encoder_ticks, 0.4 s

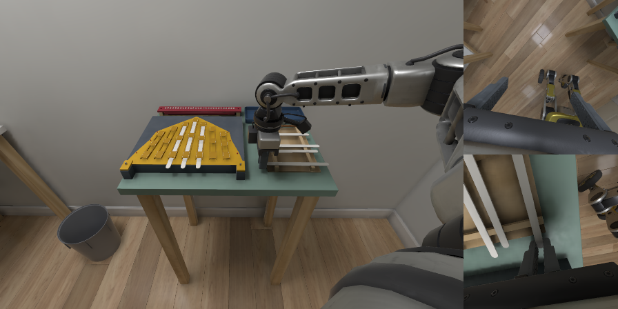R joints 97 66 -109 105 -91 77 -21, 421 -332 27, 0 0 -100, -85 52 0, 11. L joints 147 59 -110 109 -54 109 -129, 331 270 321, 0 0 -100, 0 -100 0, 110. Torso joints 385. Base. Head -31 41. Camera 112 -44 416, 64 -39 -66, -52 -85 0
3151,2804,812,3237,1018,2928,1812,11,3720,2720,792,3286,1439,3284,576,110,385,0,0,2048,1693,2515

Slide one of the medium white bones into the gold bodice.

3160,2806,818,3240,1024,2941,1811,0,3720,2720,792,3286,1439,3284,576,110,385,0,0,2048,1693,2515
